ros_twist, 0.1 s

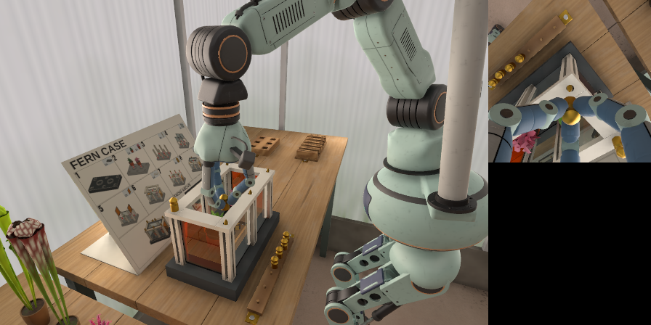R 311 490 228, 2 0 -100, 94 35 1, 8, tips 0 -10 144, 10 7 145, -11 7 145. Base. Camera 99 879 504, 37 -83 -42, -92 -40 -2

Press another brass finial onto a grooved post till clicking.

twist: {linear: {x: -0.001, y: -0.002, z: -0.009}, angular: {x: 0.02, y: -0.02, z: 0.01}}
gripper: {position: 0.047}
thumb: {thumb_x: 0.000, thumb_y: 0.000, thumb_z: 0.000}
index: {index_x: 0.000, index_y: 0.000, index_z: 0.000}
middle: {middle_x: 0.000, middle_y: 0.000, middle_z: 0.000}
cmd_vel: {linear: {x: 0.000, y: 0.000}, angular: {z: 0.00}}
